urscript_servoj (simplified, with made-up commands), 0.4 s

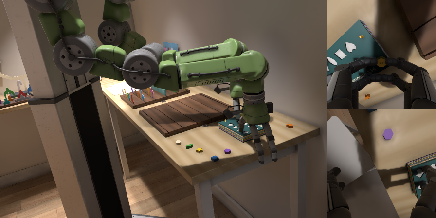R joints -23 8 47 33 150 106 57, 526 3 0, -1 5 -100, -38 92 5, 126, tips 19 -94 133, 18 94 133, -18 94 133, -18 -94 134. L joints 2 -24 63 56 35 -109 -51, 471 210 6, 8 1 -100, -9 100 0, 13, tips 19 14 130, 18 -15 130, -18 -5 126, -18 6 127. Torso joints 724. Base. Camera 593 -839 454, -36 87 -34, 93 33 -16
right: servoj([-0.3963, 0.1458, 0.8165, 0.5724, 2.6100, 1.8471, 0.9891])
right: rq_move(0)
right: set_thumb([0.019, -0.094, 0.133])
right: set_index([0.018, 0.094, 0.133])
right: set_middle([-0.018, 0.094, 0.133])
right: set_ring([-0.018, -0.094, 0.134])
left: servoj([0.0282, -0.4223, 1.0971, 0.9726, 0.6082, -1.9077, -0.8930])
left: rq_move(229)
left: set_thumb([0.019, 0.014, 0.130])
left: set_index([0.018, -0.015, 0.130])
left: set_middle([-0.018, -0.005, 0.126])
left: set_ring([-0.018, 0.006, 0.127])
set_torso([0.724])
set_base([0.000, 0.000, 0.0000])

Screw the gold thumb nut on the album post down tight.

right: servoj([-0.4198, 0.1543, 0.7961, 0.5601, 2.5670, 1.8282, 1.0263])
right: set_index([0.018, 0.085, 0.139])
right: set_middle([-0.018, 0.085, 0.139])
right: set_ring([-0.018, -0.094, 0.133])
left: servoj([0.0305, -0.4100, 1.0750, 0.9861, 0.6295, -1.9142, -1.1050])
left: rq_move(255)
left: set_thumb([0.019, 0.005, 0.125])
left: set_index([0.018, 0.002, 0.121])
left: set_middle([-0.018, 0.002, 0.123])
left: set_ring([-0.018, -0.002, 0.123])
set_base([0.000, 0.000, -0.0002])
